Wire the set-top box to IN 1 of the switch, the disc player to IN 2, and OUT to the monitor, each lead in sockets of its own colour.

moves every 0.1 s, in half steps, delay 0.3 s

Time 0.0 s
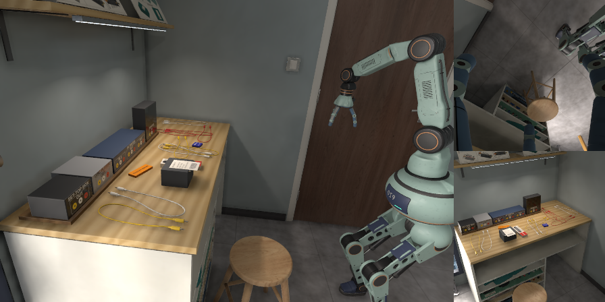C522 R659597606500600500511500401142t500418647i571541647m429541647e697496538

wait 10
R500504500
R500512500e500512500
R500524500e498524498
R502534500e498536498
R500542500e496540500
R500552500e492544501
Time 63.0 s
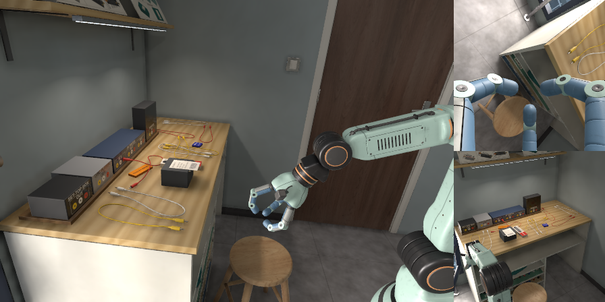C522 R525609398445583505467472590032t500476633i520512633m479512633e642536386

B550514500
B556515500
B560516500
B563517500
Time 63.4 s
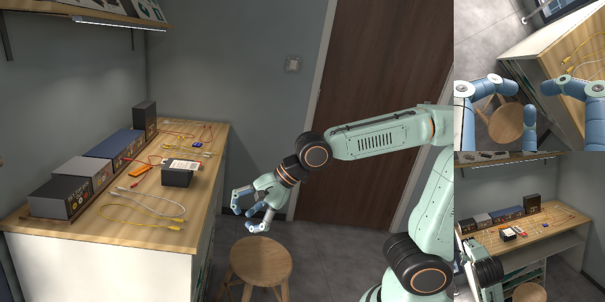C522 R508609395445583505467472590032t500476633i520512633m479512633e623536383

B564518501
B564518501
B562517500
B560516500
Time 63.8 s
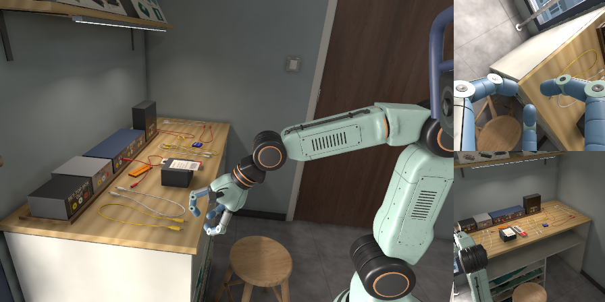C522 R480610390445583505467472590032t500476633i520512633m479512633e595536378

B555515500
B549513500
B541511500
B532509500
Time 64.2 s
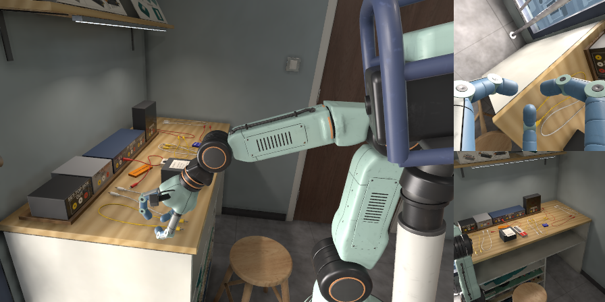C522 R453610385445583505467472590032t500476633i520512633m479512633e568536374

B524507500
B514504500
hold
hold
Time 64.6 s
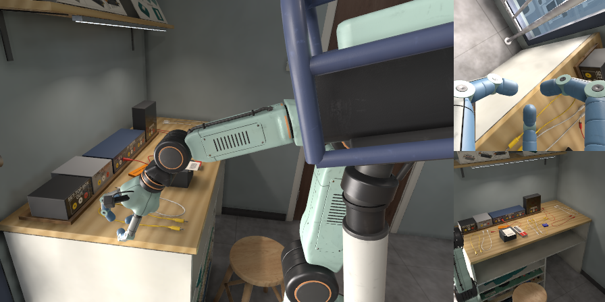C522 R435610382445583505467472590032t500476633i520512633m479512633e553536371

R496504522 B500500500
R486512545500502500500
R476518568500506500500
R472520586500506500500
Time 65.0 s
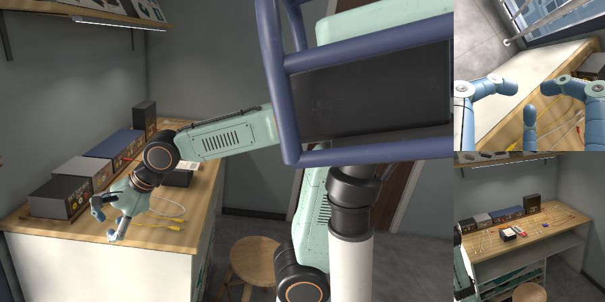C522 R433610383445583505467472590032t500476633i520512633m479512633e551536370

R471522596500506500500
R469524602502506500500
R469526604502506500500
R467526601502506502500
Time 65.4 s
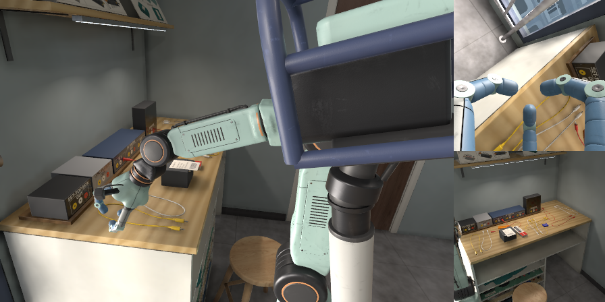C522 R427614398445583506469473591032t500476633i520512633m479512633e539536369

R467524601502508502500
R469524600502508500500
R469524602502506500500
R469524600500506502500
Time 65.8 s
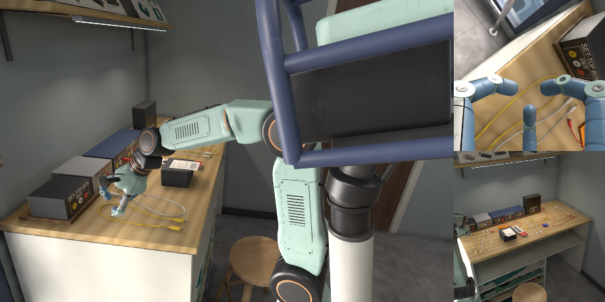C522 R420619421445583509473473592032t500476633i520512633m479512633e524539374

R469526600500506502500
R469526598502506500500
R472534588502506500500
R475540576502506502500
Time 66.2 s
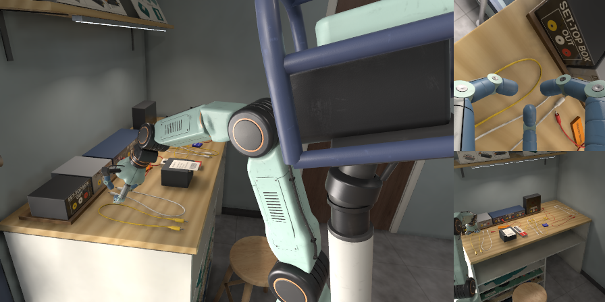C522 R413624443445583511478473594032t500476633i520512633m479512633e510545386

R483538555502506502500
R489528533
R495514514
R498506504
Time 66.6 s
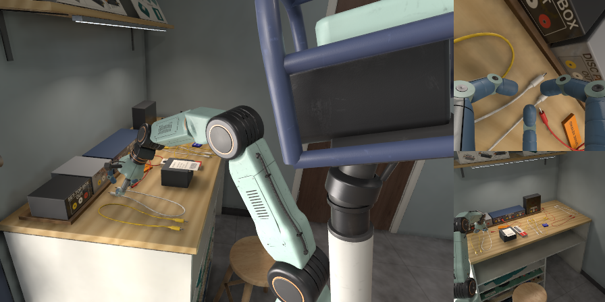C522 R407633463446583514482473594032t500476633i520512633m479512633e501553397

hold
hold
R490514501500502500500t500505500i495497500m504497500
R480528502500504500500
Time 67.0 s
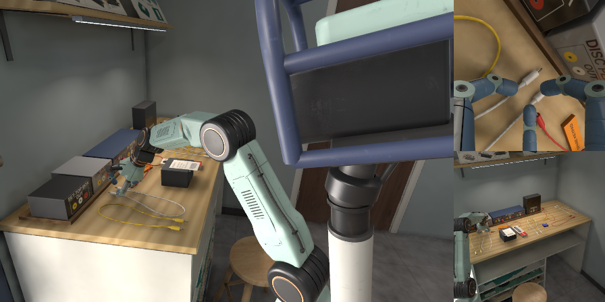C522 R407635465446583515483472594032t500476633i520512633m479512633e500554399

R482532504500504498500t500505500m504497500
R490526503500504500500t500504500i495497500m504497500
R496520500t500503500i495497500m504497500
R500514500500502500500t500504500i495497500m505498500
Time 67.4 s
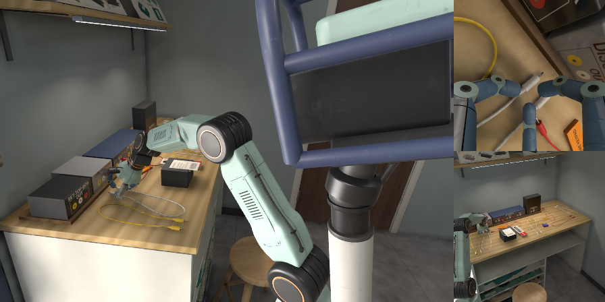C522 R403640466447583516485472595022t500481633i516509633m483510633e497557400

R500506500t500504500i495497500m505498500
Rt500504500i495497500m505498500
Rt500505500i499500500m504497500
R500502500t500505500m500499500
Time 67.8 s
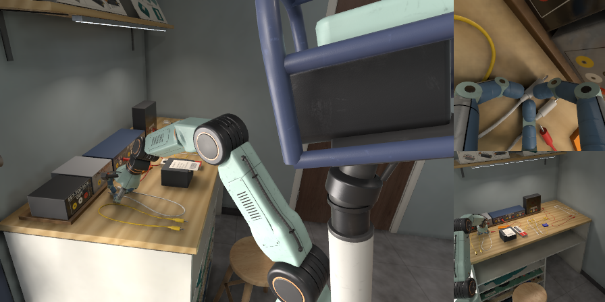C522 R403643466447583517486472595012t500485633i511506633m488507633e496558401

R500494500t500505500m500500499
R498482500t500502498i495497497m505497497
R498470500t500502497i494496496m507496496
R500468500t500503497i493496496m508495495
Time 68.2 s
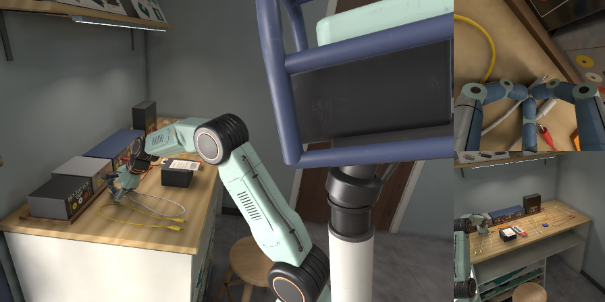C522 R403641466447583517486472595006t500491633i510506633m489507633e496557401

R500470500t500505497m508495495
R500472500t500506496i495497497m508495494
R500482500i495497497m508494494
Rt500507496m509493493
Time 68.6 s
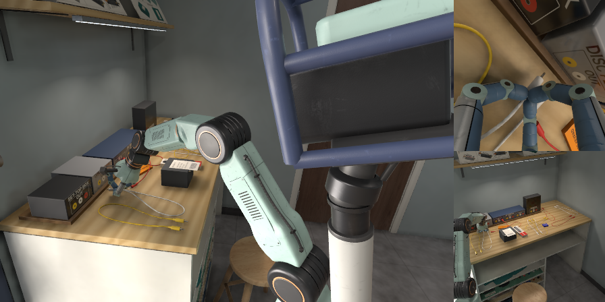C522 R403636466447583517486472595002t500490633i505503630m492506633e498556400

Rt500507495i494497496m510493492
Rt500508494i493496495m511493491
Rt500509494i492496495m512492491
R500500498i492495494m512492490
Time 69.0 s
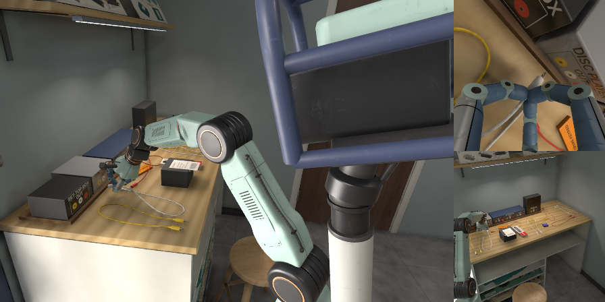C522 R403633466447583517486472595001t500490633i505503630m492506633e498556399

R499490486500496502500t500510493i491495493m513491489
R499480470501494506500
R499476448503492508500
R496478429503488510500
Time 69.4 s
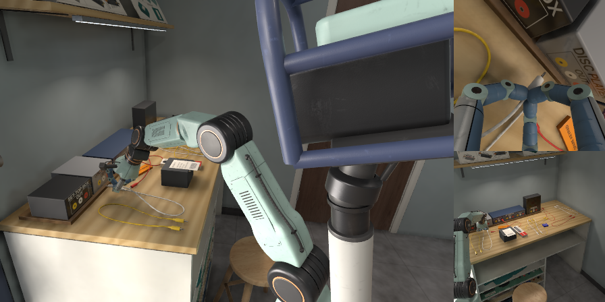C522 R403632464446583516485472595001t500490633i505503630m492506633e499555399

R495494419503486512500
R493510419503486512500
R494520433501488510500
R492526453499492508500
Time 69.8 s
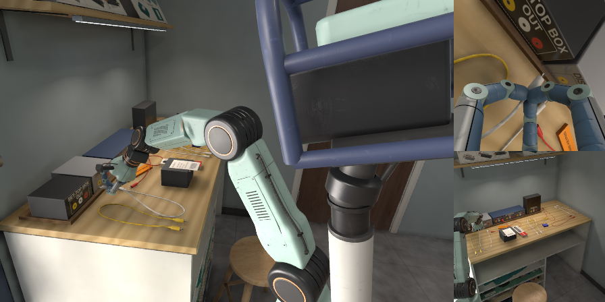C522 R402629450438578513480468593001t500490633i504503630m492506633e504549391

R486520477499494506500
R481512492500494504500
R486504499
hold
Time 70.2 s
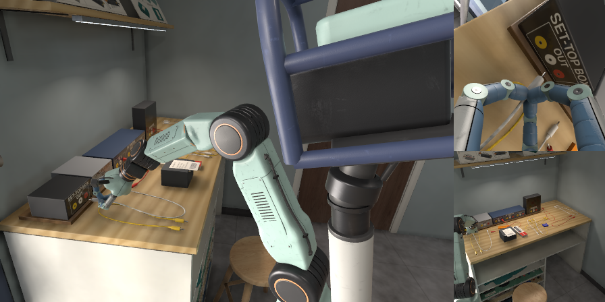C522 R400633439433573510476466591001t500490633i504503630m492506633e505548388

hold
hold
hold
hold
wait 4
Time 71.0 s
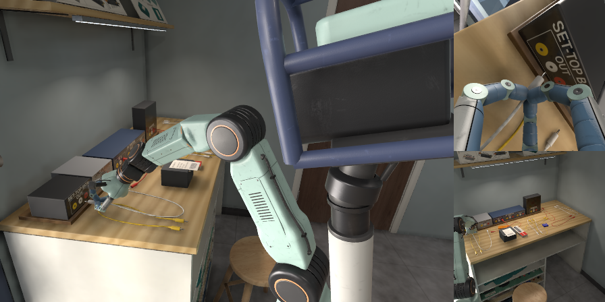C522 R398634439432573508475466591001t500490633i504503630m492506633e504549388

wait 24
R490502503502500500500
R479502506
R479500506
R486498503
R488500501
